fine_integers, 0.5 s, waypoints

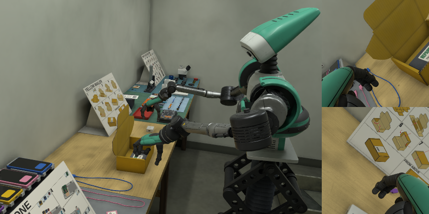R 582 -358 885, 1 0 -100, 100 5 1, 71, tips 15 3 125, 24 89 125, 6 90 125, -10 40 66, -22 39 59. L 451 223 951, 17 -5 -98, -95 26 -18, 71, tips 15 -4 124, 24 -90 125, 6 -90 125, -10 -40 66, -21 -39 60. Base. Camera 205 1251 1540, 18 -92 -33, -97 -22 6
58155,-35848,88526,21596,22654,122,7085,1490,326,12460,2363,8871,12524,635,8951,12545,-1006,4026,6602,-2154,3934,5939,45083,22251,95096,-18410,24026,-2115,7124,1466,-394,12440,2367,-9002,12535,630,-9033,12540,-956,-3994,6567,-2137,-3895,5969,0,0,0

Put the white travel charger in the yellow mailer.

58094,-35574,82868,21556,22726,-17,5519,1543,1551,12472,2362,8124,12555,633,8117,12497,-1005,4027,6671,-2054,3934,5939,45096,22252,95085,-18408,24028,-2112,7127,1500,-385,12437,2369,-8986,12536,712,-9092,12528,-964,-4068,6497,-2115,-3899,5974,1,2,0
